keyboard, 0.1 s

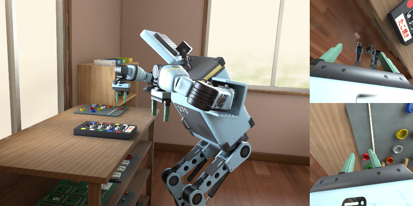R -213 370 1964, 0 100 0, -99 0 16, 41. L 37 321 1359, 0 100 -1, -45 0 89, 110. Base. Camera 453, 1 19 98, 100 -4 0

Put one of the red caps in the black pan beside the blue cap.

R> f1 w11
